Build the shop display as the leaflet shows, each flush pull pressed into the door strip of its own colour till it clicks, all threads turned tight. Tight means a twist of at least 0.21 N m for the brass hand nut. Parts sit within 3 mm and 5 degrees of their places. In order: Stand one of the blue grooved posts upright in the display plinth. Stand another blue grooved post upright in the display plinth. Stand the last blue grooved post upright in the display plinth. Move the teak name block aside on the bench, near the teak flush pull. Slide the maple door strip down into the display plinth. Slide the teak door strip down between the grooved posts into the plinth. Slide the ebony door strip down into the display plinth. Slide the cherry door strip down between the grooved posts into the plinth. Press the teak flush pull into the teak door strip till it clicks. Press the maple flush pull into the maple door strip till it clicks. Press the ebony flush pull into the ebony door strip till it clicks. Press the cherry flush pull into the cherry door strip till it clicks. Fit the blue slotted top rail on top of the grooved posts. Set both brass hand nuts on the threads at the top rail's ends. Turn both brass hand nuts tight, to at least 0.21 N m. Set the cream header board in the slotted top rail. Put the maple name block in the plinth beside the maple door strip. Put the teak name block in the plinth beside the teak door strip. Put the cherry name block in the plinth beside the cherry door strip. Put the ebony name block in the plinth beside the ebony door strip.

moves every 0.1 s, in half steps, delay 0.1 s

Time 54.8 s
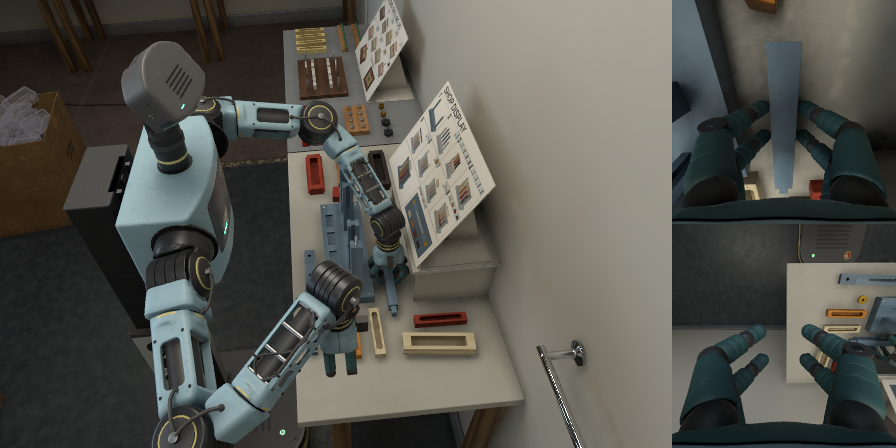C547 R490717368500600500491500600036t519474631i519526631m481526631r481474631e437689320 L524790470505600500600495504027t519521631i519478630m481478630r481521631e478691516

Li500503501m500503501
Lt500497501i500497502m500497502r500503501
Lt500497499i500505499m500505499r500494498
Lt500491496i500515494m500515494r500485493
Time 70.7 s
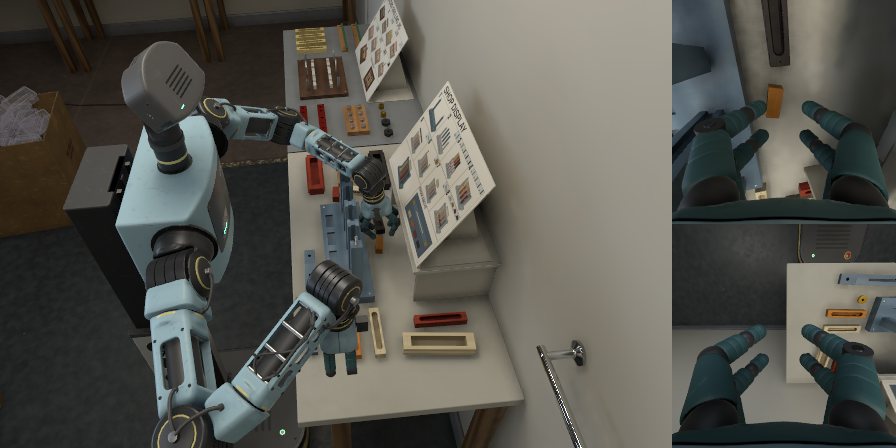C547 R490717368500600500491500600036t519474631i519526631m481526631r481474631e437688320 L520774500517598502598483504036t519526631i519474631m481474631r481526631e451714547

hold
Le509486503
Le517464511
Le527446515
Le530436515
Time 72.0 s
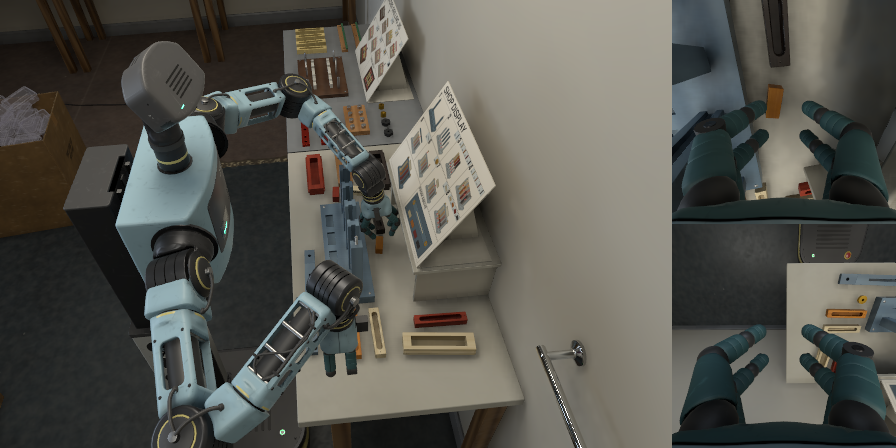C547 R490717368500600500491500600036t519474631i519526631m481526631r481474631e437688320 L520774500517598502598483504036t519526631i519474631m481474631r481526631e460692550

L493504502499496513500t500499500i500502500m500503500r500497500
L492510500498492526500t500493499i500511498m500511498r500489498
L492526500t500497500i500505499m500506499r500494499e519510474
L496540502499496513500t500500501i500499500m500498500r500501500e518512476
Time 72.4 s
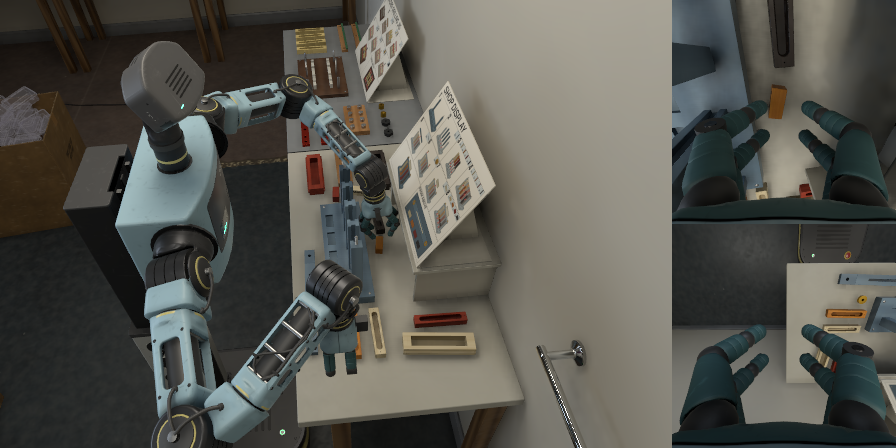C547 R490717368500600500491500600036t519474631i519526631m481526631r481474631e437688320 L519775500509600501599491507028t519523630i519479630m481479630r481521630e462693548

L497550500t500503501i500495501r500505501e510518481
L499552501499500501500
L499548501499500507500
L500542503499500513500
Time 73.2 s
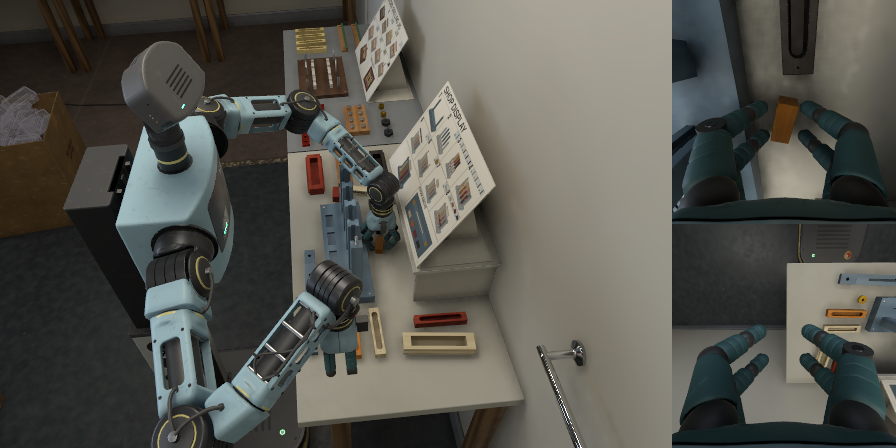C547 R490717368500600500491500600036t519474631i519526631m481526631r481474631e437688320 L519790500496600500600504508033t519525631i519476631m481475631r481524631e466700540

hold
Lt500495500i500505500m500505500r500495500
Li500510500m500510500r500490500
Lt500495500i500506500r500493500
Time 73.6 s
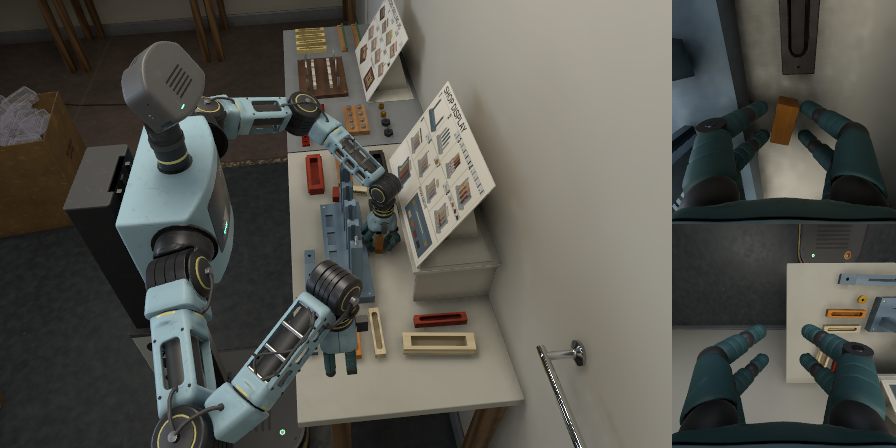C547 R490717368500600500491500600036t519474631i519526631m481526631r481474631e437688320 L519790500495600500600505508026t519521631i519479631m481479631r481521631e466700540

Lt500495500i500504500m500504500
Lt500495500i500503500m500499500r500501500
Lt500497498i500505498m500505498r500494498
Lt500491496i500515494m500517494r500484494
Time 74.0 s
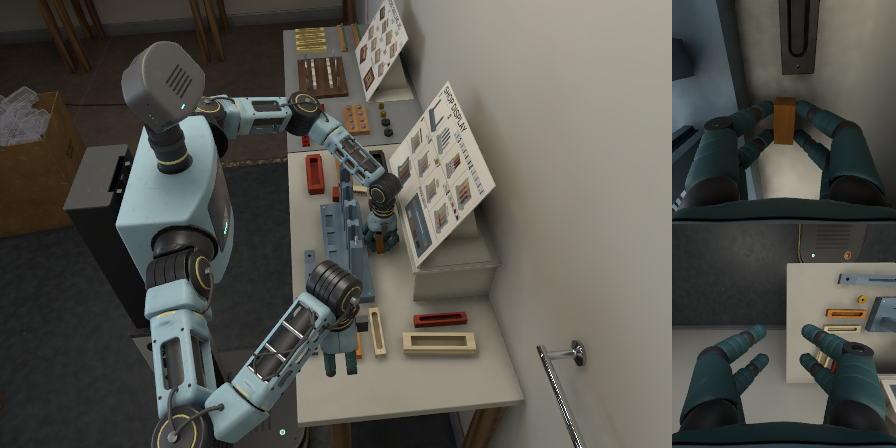C547 R490717368500600500491500600036t519474631i519526631m481526631r481474631e437688320 L519790500496600500600504508019t519518631i519482631m481482631r481518631e466700540

Lt500486493i500524488m500526488r500476489
Lt500484494i500525489m500526488r500475489
Lt500485494i500524489r500475488
Lm500524488
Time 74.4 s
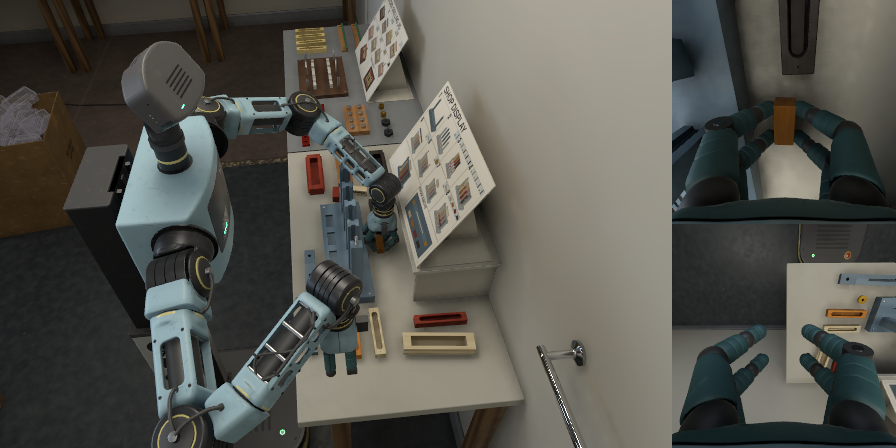C547 R490717368500600500491500600036t519474631i519526631m481526631r481474631e437688320 L519790500496600500600504508016t519517630i519485630m481484630r481516630e466700540

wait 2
L496482502501500490500
L496464502502500480500
L494446503502500480500
L494438500
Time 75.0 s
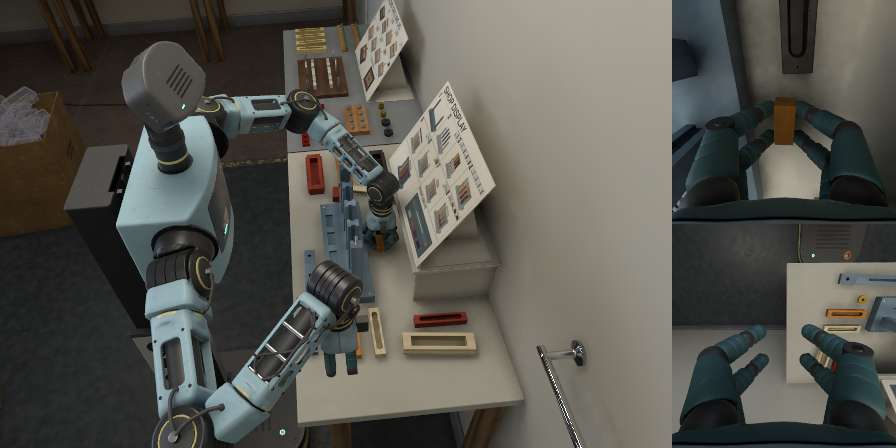C547 R491717368500600500491500600036t519474631i519526631m481526631r481474631e437688320 L519786500502600501600498508016t519517630i519485630m481484630r481516630e464697544

L493434502500500500500
L493434502499498507500
L486436503498494517500
L477438506499490524500e508470500
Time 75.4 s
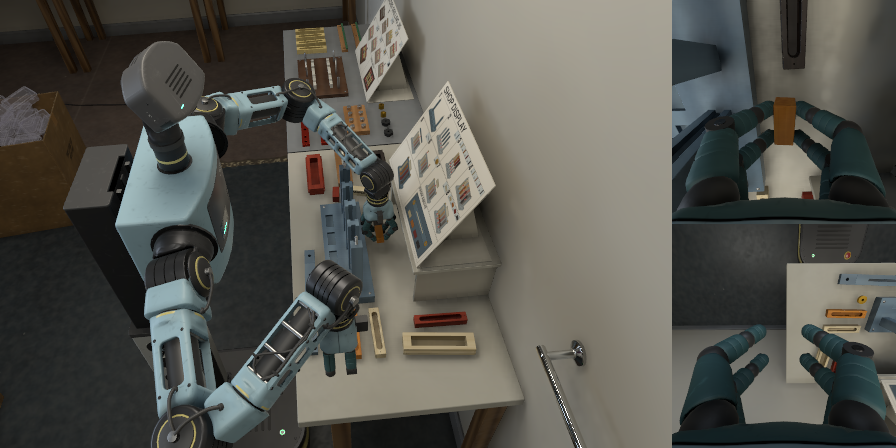C547 R490717368500600500491500600036t519474631i519526631m481526631r481474631e437688320 L518775500503600501600497509016t519517630i519485630m481484630r481516630e463692548

L479436508502490527500
L485434507503494525500
L493428504505500521500
L500424503506504517500
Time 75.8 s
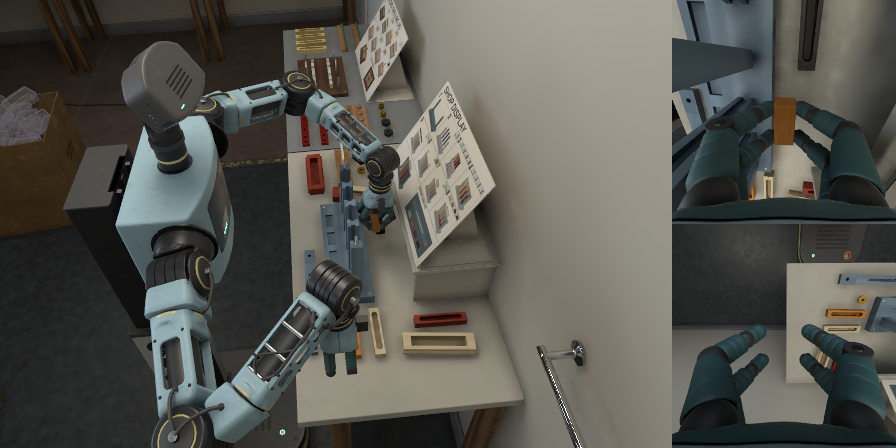C547 R490717368500600500491500600036t519474631i519526631m481526631r481474631e437688320 L515764501489599501599510514016t519517630i519485630m481484630r481516630e464687547

L510414496510512513500
L521408484513520510500
L536404462517534502500
L545410441518546495500
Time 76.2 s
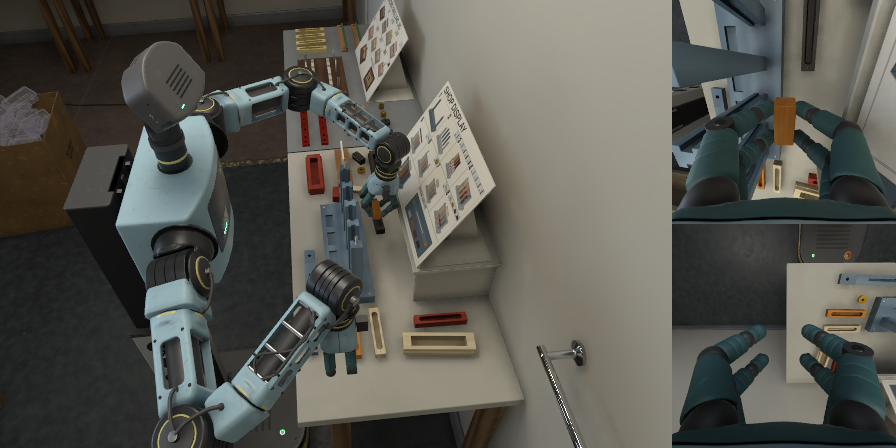C547 R490717368500600500491500600036t519474631i519526631m481526631r481474631e437688320 L518747500483598510599517504016t519517630i519485630m481484630r481516630e469682542

L546432423518552487500e546462417
L541454414515550484500e539466416
L528480422512540484500
L516496437508530489500
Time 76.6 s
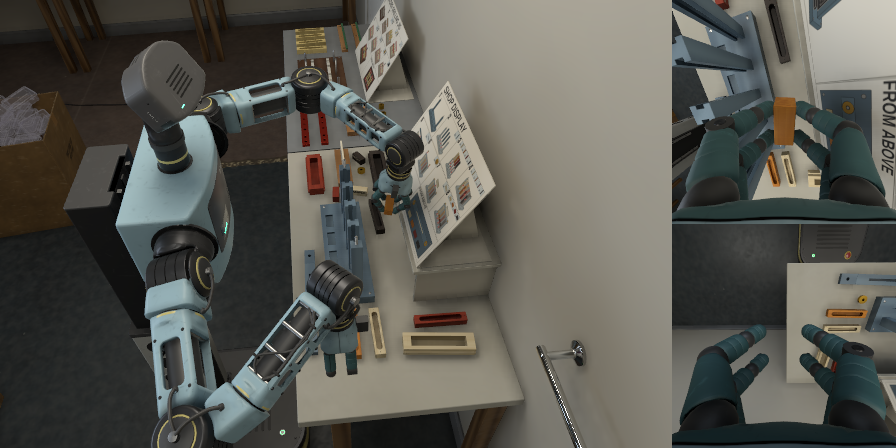C547 R490717368500600500491500600036t519474631i519526631m481526631r481474631e437688320 L526738486495597523597511477016t519517630i519485630m481484630r481516630e476676528

L508502463504516493500
L501502484
hold
L497498503499500499500
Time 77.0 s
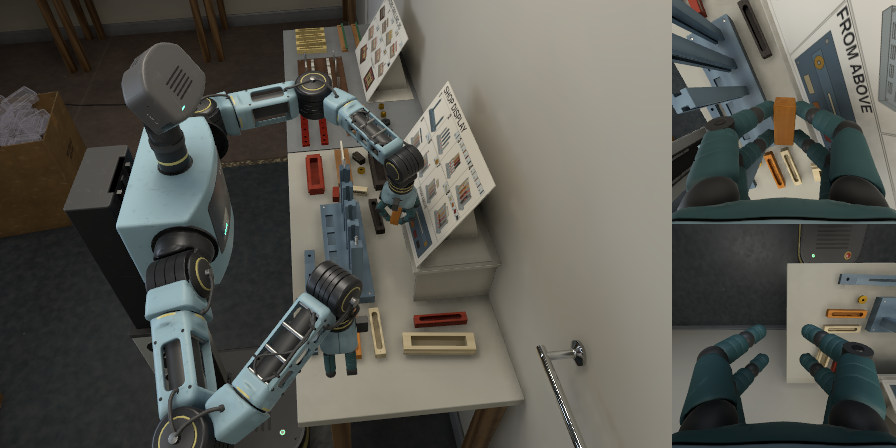C547 R490717368500600500491500600036t519474631i519526631m481526631r481474631e437689320 L528738481499597525595509470016t519517630i519485630m481484630r481516630e477676524

hold
hold
B497493500
B491482501
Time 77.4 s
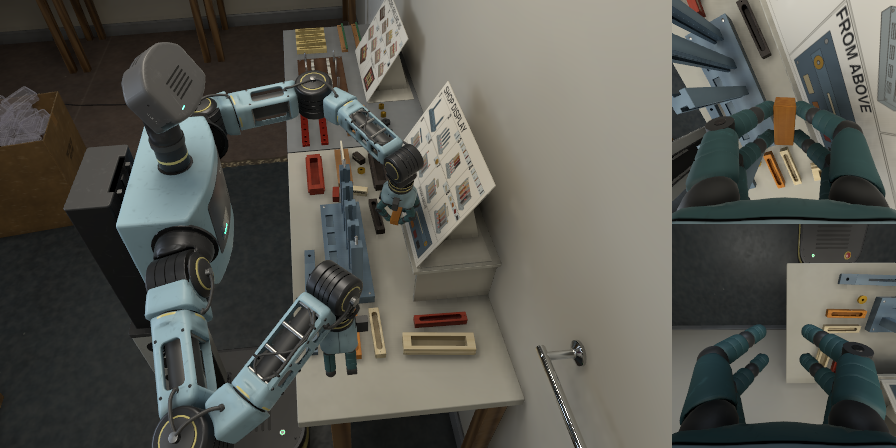C547 R490717368500600500491500600036t519474631i519526631m481526631r481474631e437689319 L528738481500597525595508470016t519517630i519485630m481484630r481516630e477676523

B485469501
B480459501
B476451502
L496498493 B474446502
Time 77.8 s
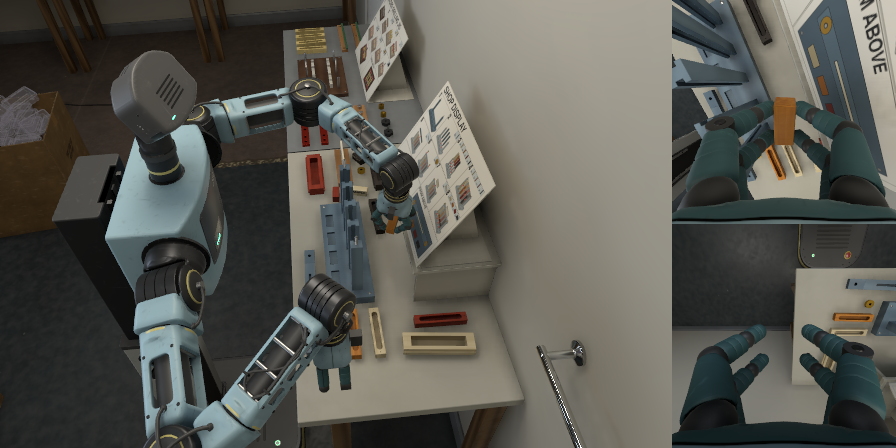C547 R485717355500600500491500600036t519474631i519526631m481526631r481474631e431688303 L522738468500597524595508470016t519517630i519485630m481484630r481516630e470676508

B473444502
B474446502
Lt500486495 B477452502
B481461501
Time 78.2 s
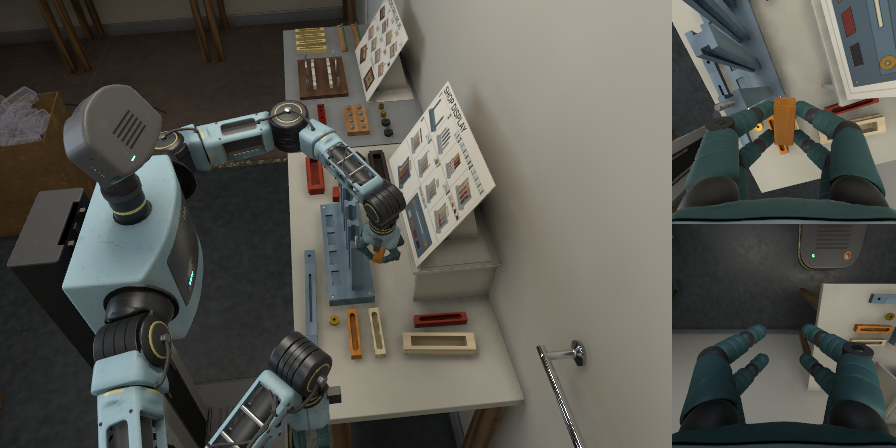C547 R476717331500600500490500600036t519474631i519526631m481526631r481474631e423689280 L513738444499597525595508471016t519517630i519485630m481484630r481516630e461676485

B487473501
B493486501
hold
hold
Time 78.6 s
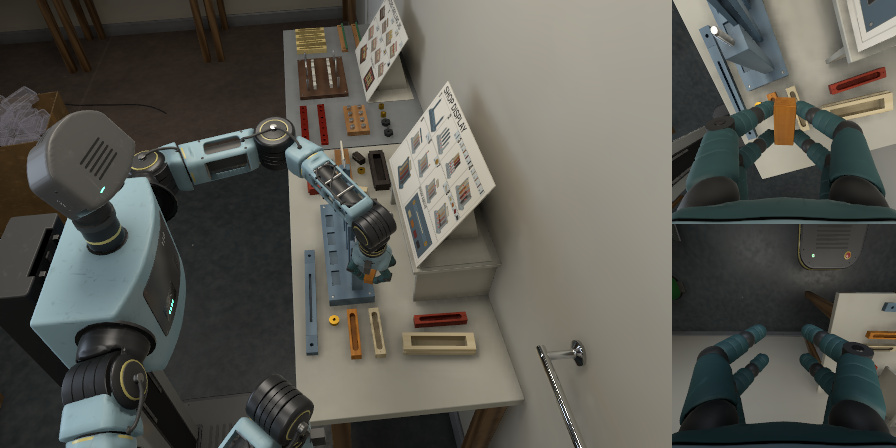C547 R472717320500600500490500600036t519474631i519526631m481526631r481474631e420689273 L509738434500597525595508471016t519517630i519485630m481484630r481516631e458676478

hold
hold
hold
hold
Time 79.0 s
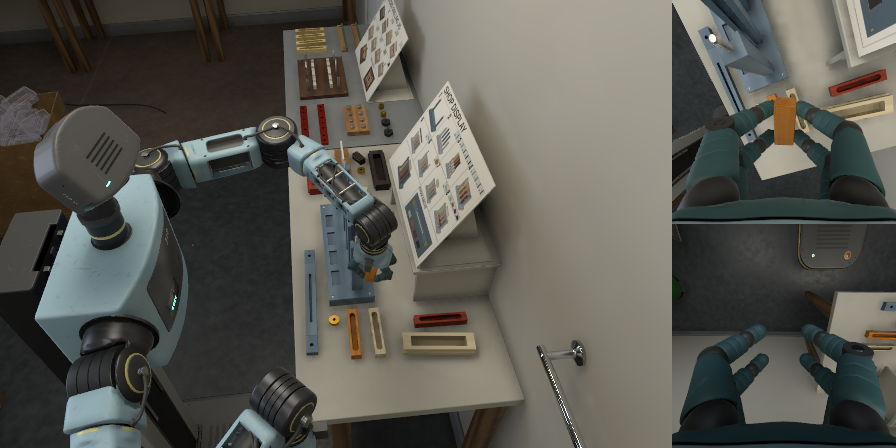C547 R473717322500600500490500600036t519474631i519526631m481526631r481474631e420689273 L509738435499597525595508471016t519517630i519485630m481484630r481516631e458676478

hold
hold
hold
hold
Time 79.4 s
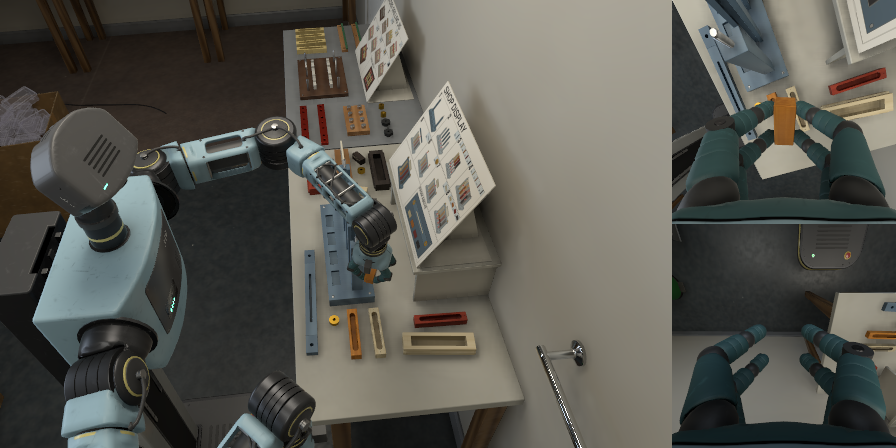C547 R473717322500600500490500600036t519474631i519526631m481526631r481474631e420689273 L509738435499597525595508471016t519517630i519485630m481484630r481516630e458676478

hold
L487514485497496500500
L478534468496492499500
L463560443491486497500
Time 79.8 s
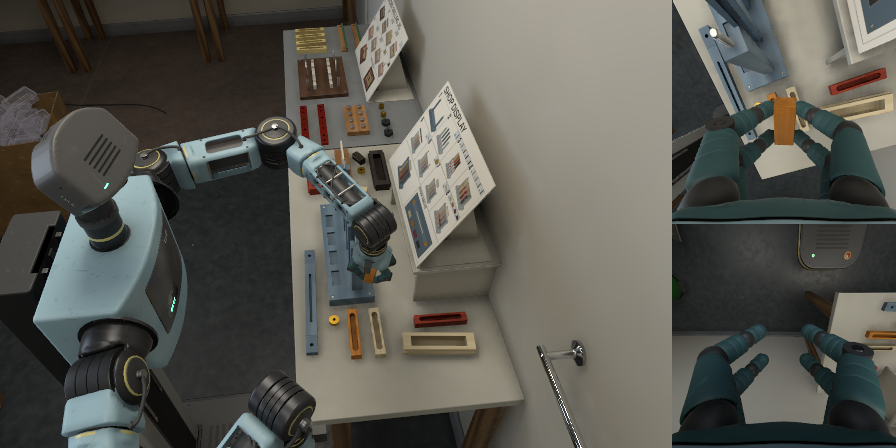C547 R473717322500600500490500600036t519474631i519526631m481526631r481474631e420689273 L508740434499597524596508472016t519517630i519485630m481484630r481516630e458677477

L455576426487482496500
L446588412484478496500
L441594405482474496500
L440596404482472496500e503552459
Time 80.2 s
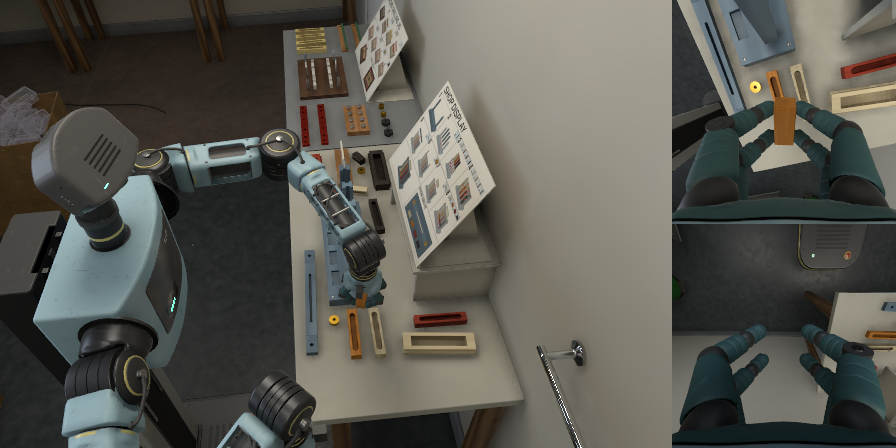C547 R473717322500600500490500600036t519474631i519526631m481526631r481474631e420689273 L501753420499598517598504482016t519517630i519485630m481484630r481516631e459685472

L440596404482472496500
L443590409482474496500
L447582416482474496500
L455566432484478496500
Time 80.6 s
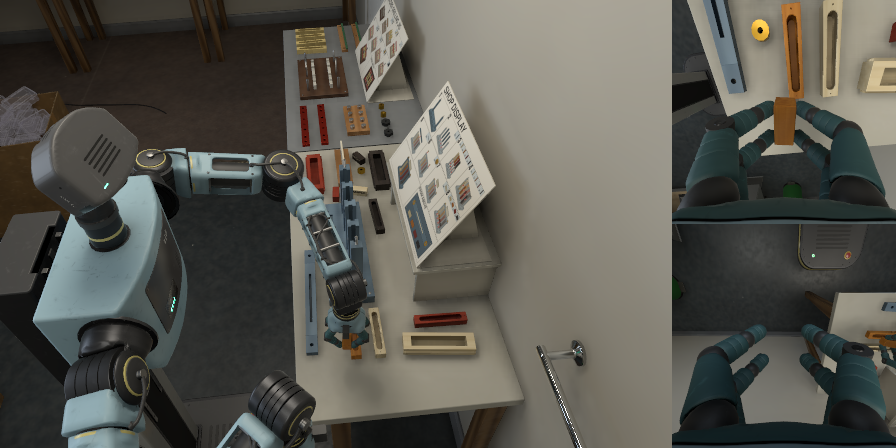C547 R473717321500600500490500600036t519474631i519526631m481526631r481474631e420689273 L490771402499600506600501500016t519517630i519485630m481484630r481516631e459694465

L465550450486482497500
L480530472
hold
hold
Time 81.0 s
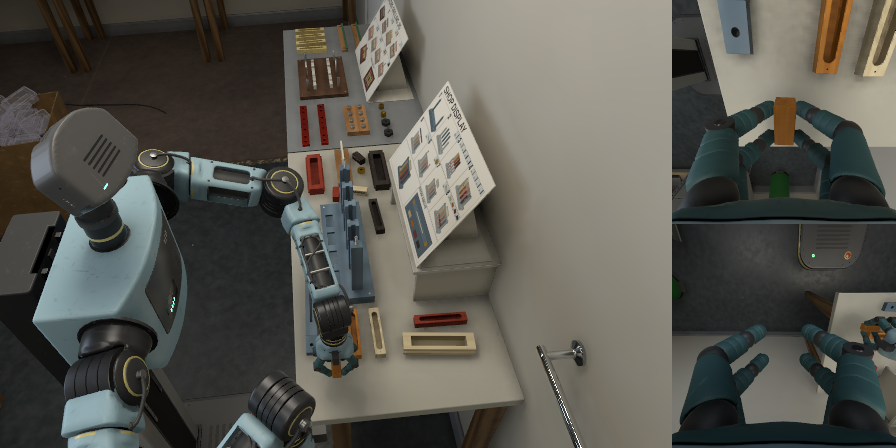C547 R473717321500600500490500600036t519474631i519526631m481526631r481474631e420689273 L486778395500600501600500508016t519517630i519485630m481484630r481516631e458699462

hold
hold
L497498500
hold
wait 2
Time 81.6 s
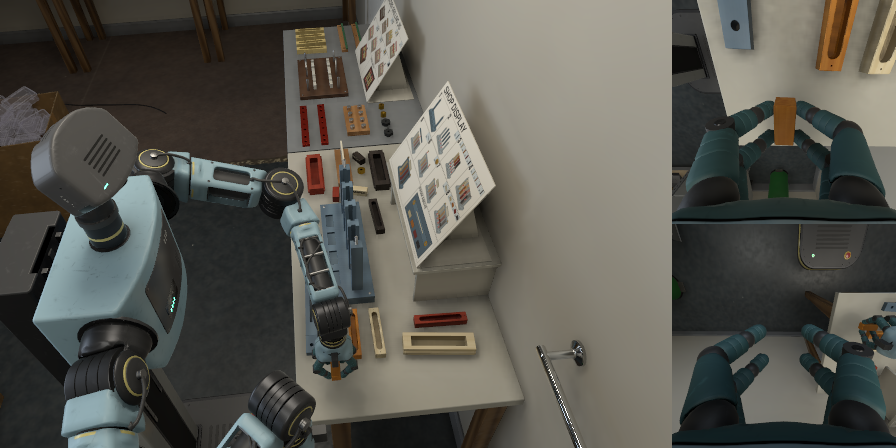C547 R473717322500600500490500600036t519474631i519526631m481526631r481474631e420689273 L486778394500600500600500508016t519517630i519485630m481484630r481516631e458699462

L497506503
L497516503
L497532503
L500544503
L500552503
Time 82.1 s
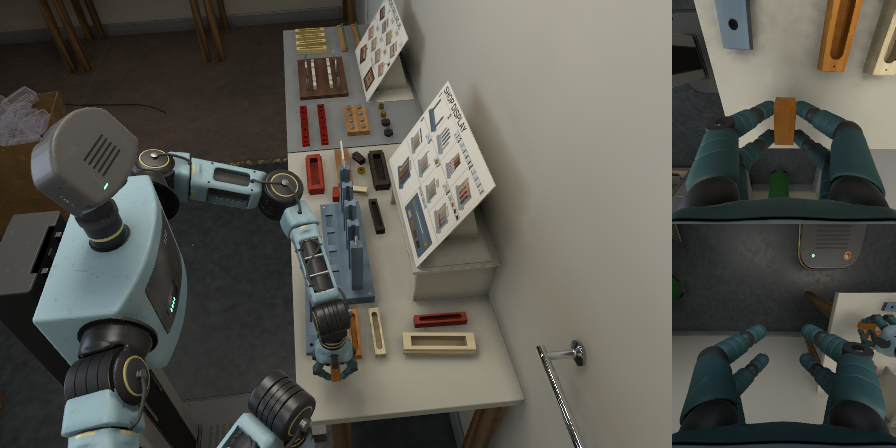C547 R473717322500600500490500600036t519474631i519526631m481526631r481474631e420689273 L486782395500600500600500508016t519517630i519485630m481484630r481516631e457702461

L500550503500500497500
L497538503
L496524502
hold
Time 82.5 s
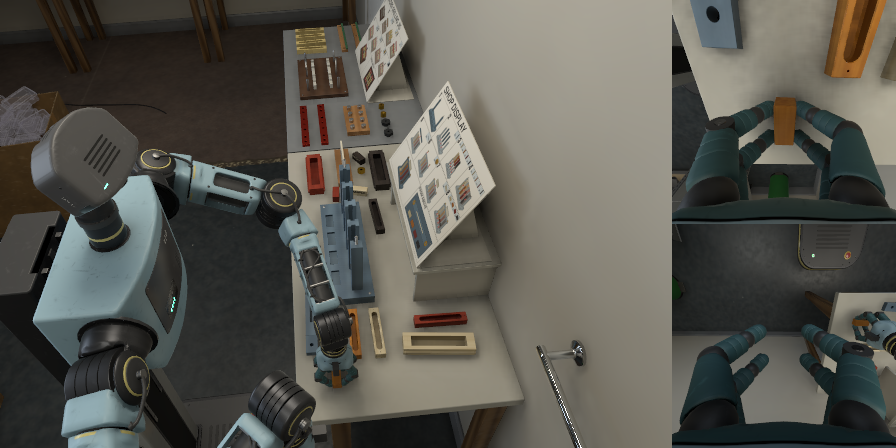C547 R473717322500600500490500600036t519474631i519526631m481526631r481474631e420689273 L486790395500600500600500508016t519517630i519485630m481485630r481517631e456705459

hold
L499504501
hold
hold
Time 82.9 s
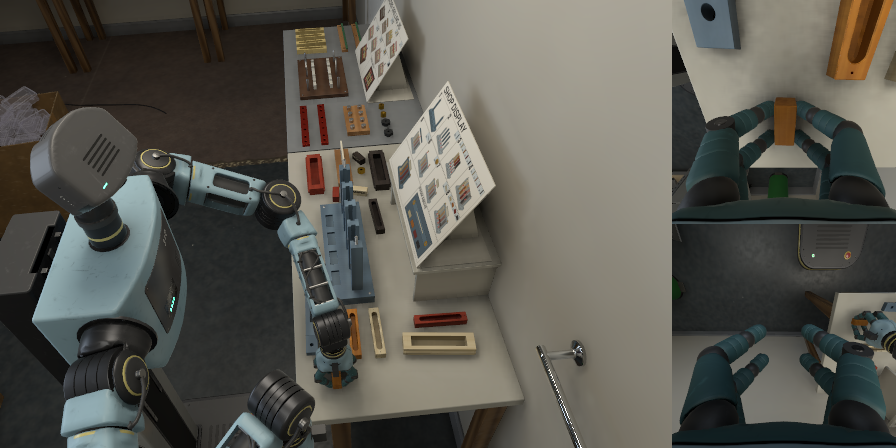C547 R473717322500600500490500600036t519474631i519526631m481526631r481474631e420689273 L486790395501600500600499508016t519517630i519485630m481485630r481517631e456706459

Lt500490496i500517492m500518492r500480491
Lt500496499i500506498m500506498r500493498
Lt500501500i500499500m500499500r500501500
Lt500503500i500497500m500497500r500503500
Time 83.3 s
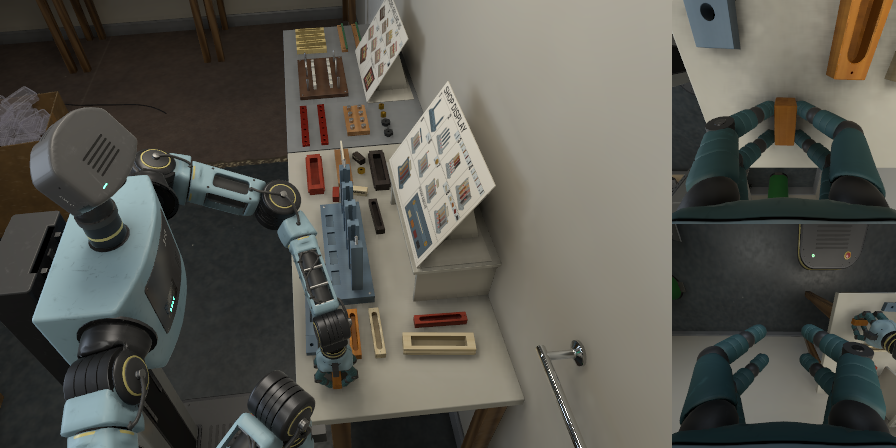C547 R473717322500600500490500600036t519474631i519526631m481526631r481474631e420689273 L486790395501600500600499508018t519518631i519484630m481484630r481518631e456706459

Lt500505500i500495500m500495500r500505500
Lt500510500i500488500m500488500r500511500
Lr500509500
Lt500505500m500493500
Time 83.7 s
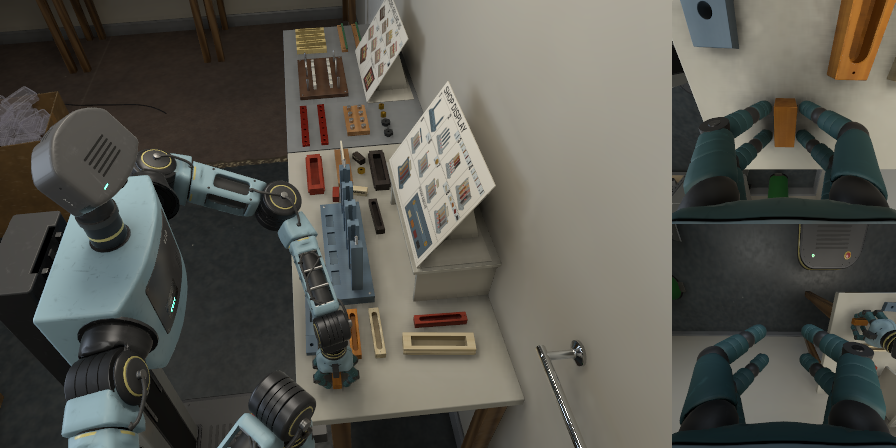C547 R473717322500600500490500600036t519474631i519526631m481526631r481474631e420689273 L486791395501600500600499508036t519527631i519475630m481475630r481526631e456706458

Li500497500
hold
Li500500501m500499501
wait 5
L499496501
L499476501
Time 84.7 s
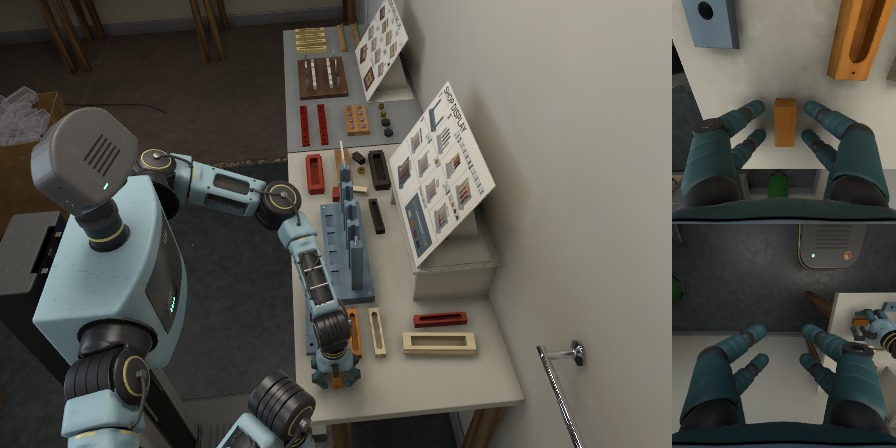C547 R473717322500600500490500600036t519474631i519526631m481526631r481474631e420689273 L486791395501600500600499508041t519528631i519472631m481471631r481529631e456706459

L497452503
L496428504500498500500e513462521
L495414511500496503500e513454529
L488400533502488504500e511448549
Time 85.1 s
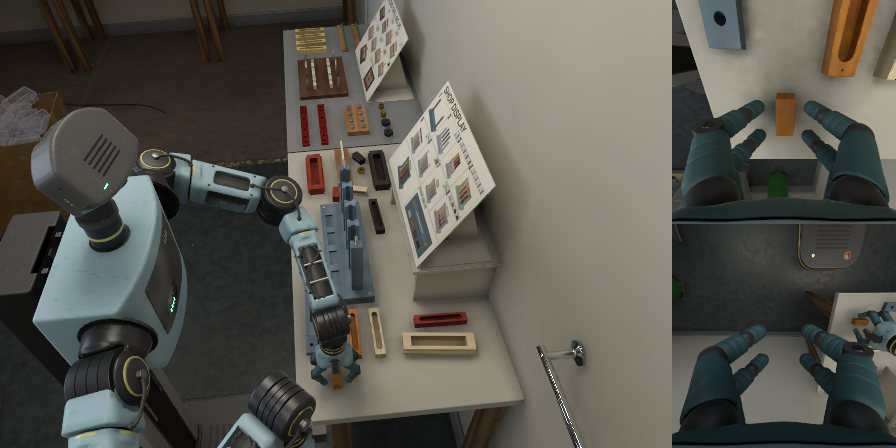C547 R473717322500600500490500600036t519474631i519526631m481526631r481474631e420689273 L486782395501600500600499509040t519528631i519472631m481471631r481529631e457700462

L480390561502478507500e504446573
L471392591503464508500e492444601
L466398614503454511500
L460408628503448511500
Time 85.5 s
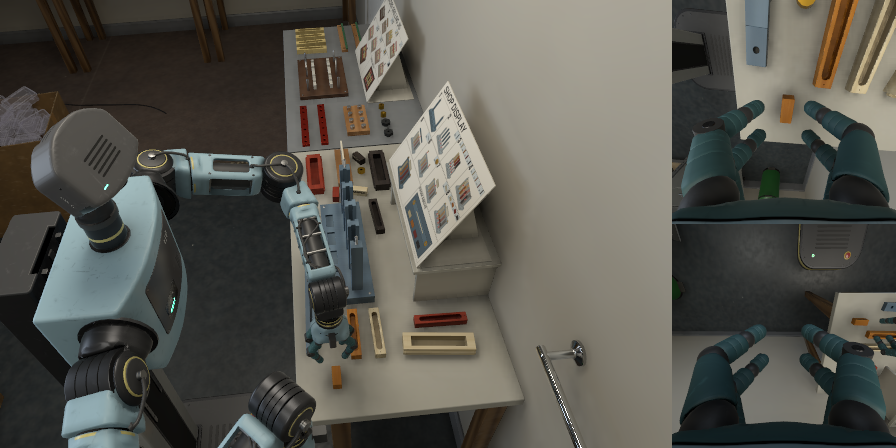C547 R473717321500600500490500600036t519474631i519526631m481526631r481474631e420689273 L483764405498600500597502523040t519528631i519472631m481471631r481529631e457691478

L456414635506444511500
L455418637507442510500
L455420640507438510500
L455422640507436507500e412460607
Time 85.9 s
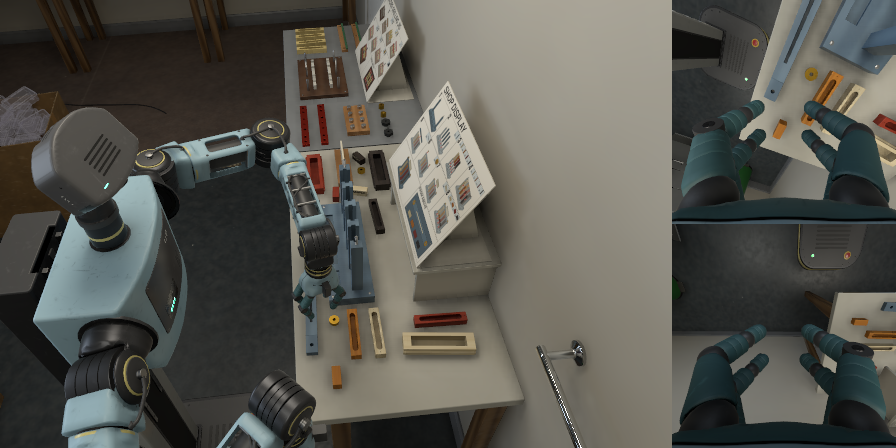C547 R473717322500600500490500600036t519474631i519526631m481526631r481474631e420689273 L475748431493600501582505558040t519528631i519472631m481471631r481529631e446684499

L454424641507432504500e399458603
L454424641507430501500
L455424640507428498500
L456422641506424497500
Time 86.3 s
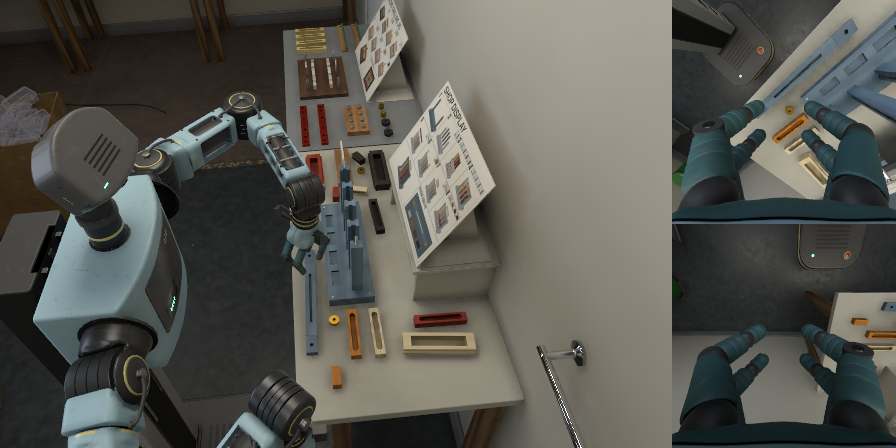C547 R473717322500600500490500600036t519474631i519526631m481526631r481474631e420689273 L468736452493600500556504583040t519528631i519472631m481471631r481529631e426678517

L456424638507422496500
L460430628506426494500
L464438613504432493500
L472452590503444494500
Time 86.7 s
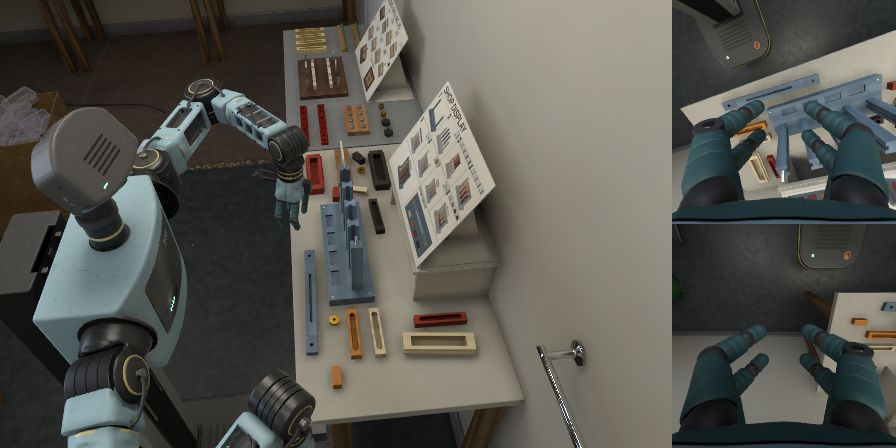C547 R473717322500600500490500600036t519474631i519526631m481526631r481474631e420689273 L461723475497600500515500599040t519528631i519472631m481471631r481529631e403677524

L479464568501458496500
L488478541503474497500
hold
hold
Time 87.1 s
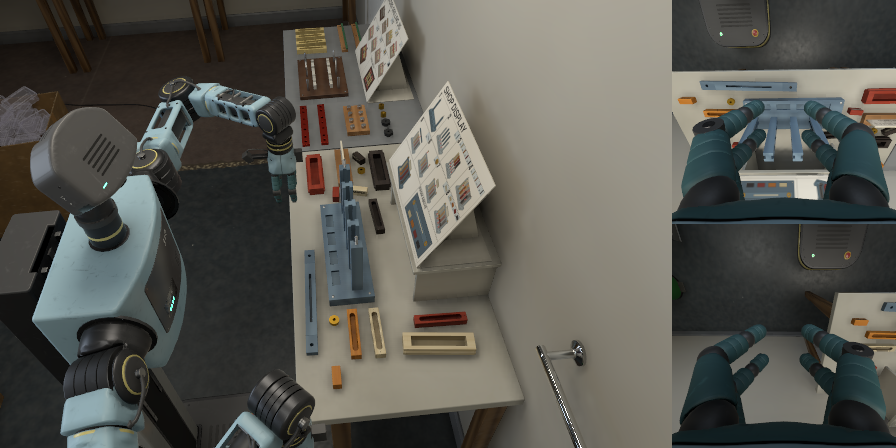C547 R473717322500600500490500600036t519474631i519526631m481526631r481474631e420689273 L458717486500600500491500600040t519528631i519472631m481471631r481529631e394677525

hold
L497500500500500500500
hold
hold
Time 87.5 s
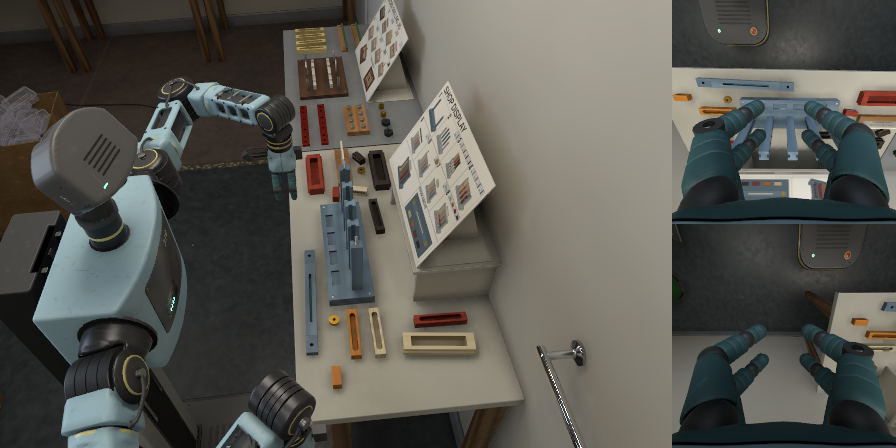C547 R473717322500600500490500600036t519474631i519526631m481526631r481474631e420689273 L458717486500600501491499600040t519528631i519472631m481471631r481529631e394677525

B502506500
B507517500
B512530499
L502504513 B516541499
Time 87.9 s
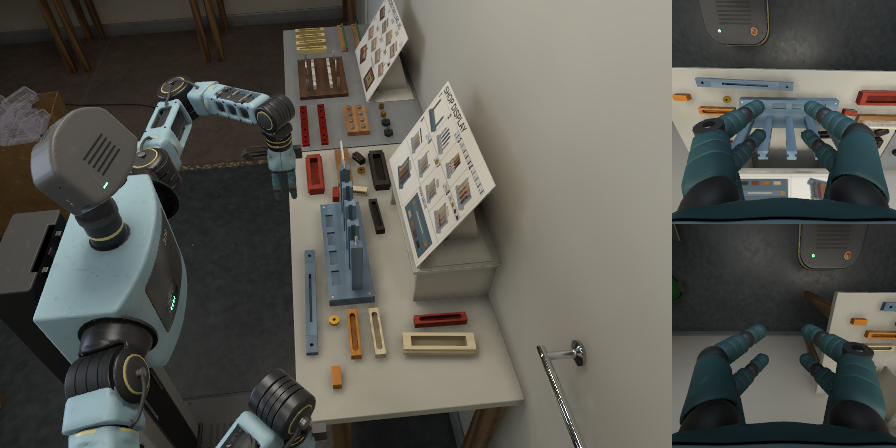C547 R474717324500600501490499600036t519474631i519526631m481526631r481474631e422689279 L459717489500600501491499600040t519528631i519472631m481471631r481529631e396677531

B520551499
B522558499
B524561498
B524561498
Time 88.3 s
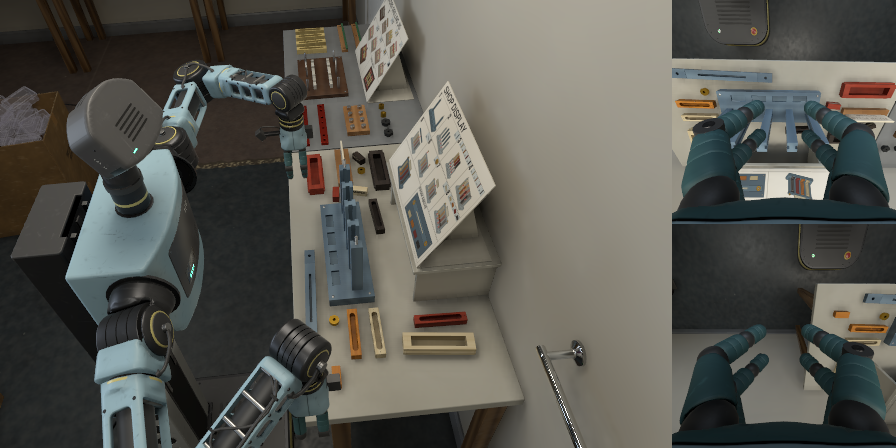C547 R480717348500600500491500600036t519474631i519526631m481526631r481474631e428689303 L466717513500600501491499600040t519528631i519472631m481471631r481529631e403677555

B523559499
B521555499
B519547499
B515537499
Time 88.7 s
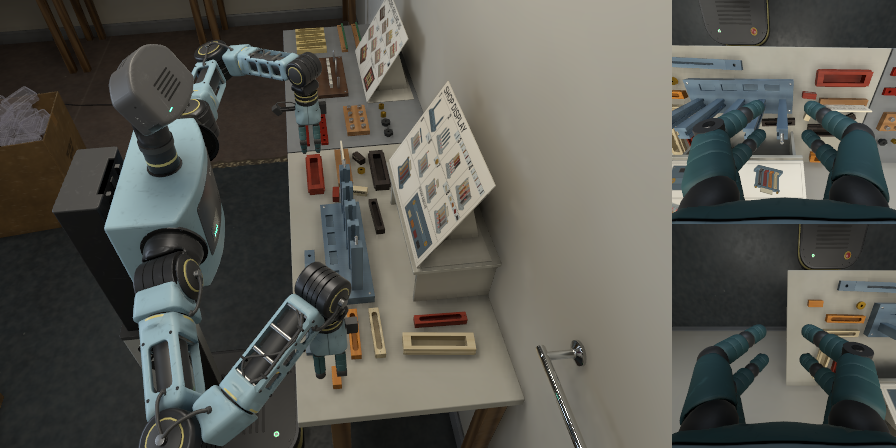C547 R487717373500600500491500600036t519474631i519526631m481526631r481474631e435689326 L474718537500600500492500600040t519528631i519472631m481471631r481529631e411677578

B510526500
B505513500
hold
hold
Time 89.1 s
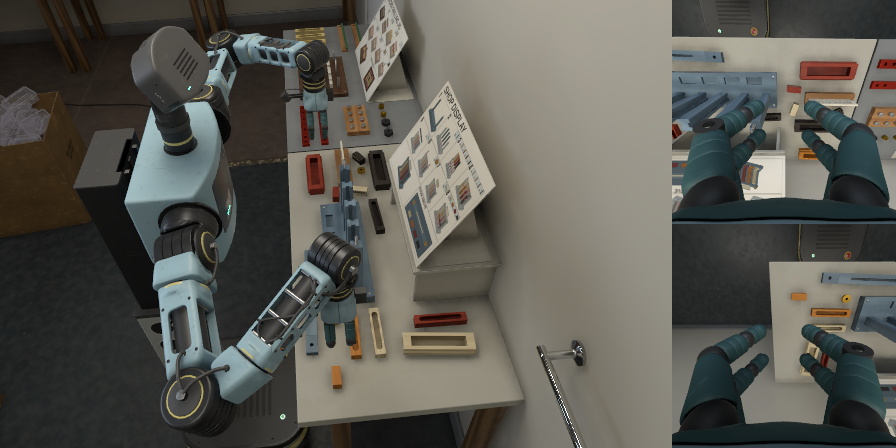C547 R490717382500600500491500600036t519474631i519526631m481526631r481474631e437688333 L477718547500600500492500600040t519528631i519472631m481471631r481529631e413677586

hold
hold
hold
hold
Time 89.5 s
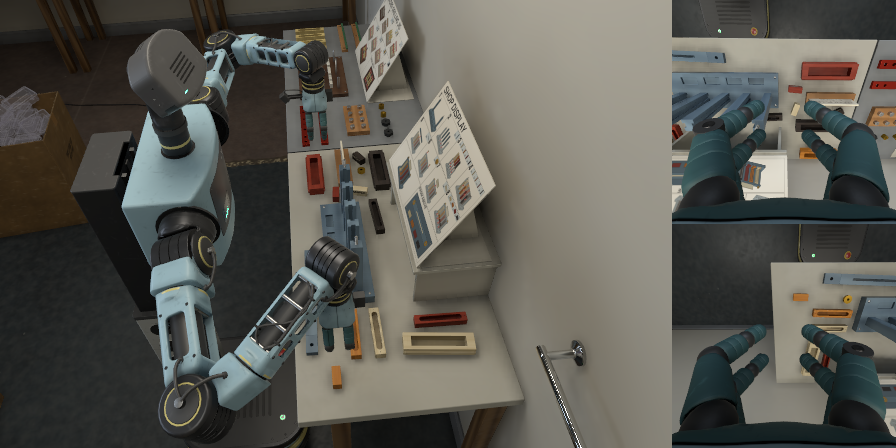C547 R490717381500600500491500600036t519474631i519526631m481526631r481474631e437689333 L476717545500600501492499600040t519528631i519472631m481471631r481529631e413677585

hold
hold
hold
hold
